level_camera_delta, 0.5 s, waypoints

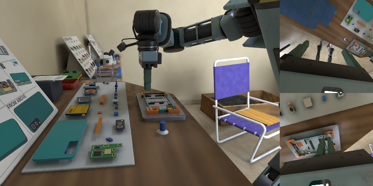R 24 177 650, 0 100 1, -10 0 99, 9. L 93 -58 236, 0 100 0, -35 0 94, 110. Base. Camera 226, 0 30 96, 100 1 0

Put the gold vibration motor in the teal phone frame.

R500514500500500500498 L500500500 B500500500
